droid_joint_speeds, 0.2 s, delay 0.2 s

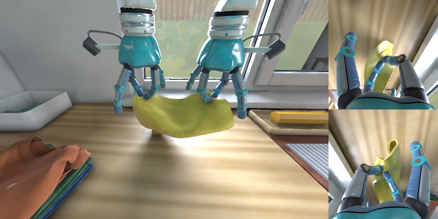R joints 103 44 -98 109 94 -68 -39, 427 -112 155, 10 -3 -99, -54 84 -8, 2, tips 0 -9 120, 75 0 122, 0 7 119, -75 0 122. L joints 129 23 -127 99 -54 42 126, 435 50 159, 10 3 -99, 59 81 8, 1, tips 0 9 120, 75 0 122, 0 -6 119, -75 0 121. Torso joints 398. Base. Head 0 30. Camera 168 0 274, 87 0 -50, 0 -100 0

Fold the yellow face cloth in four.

[0.11, 0.04, 0.10, -0.13, 0.12, -0.14, -0.15, 1.00, 0.000, 0.000, 0.000, 0.000, 0.000, 0.000, 0.000, 0.000, 0.000, 0.000, 0.000, 0.000, 0.07, 0.12, 0.07, -0.11, 0.07, 0.18, -0.15, 1.00, 0.000, 0.000, 0.000, 0.000, 0.000, 0.000, 0.000, 0.000, 0.000, 0.000, 0.000, 0.000, 0.000, 0.000, 0.000, 0.00, 0.00, 0.00]
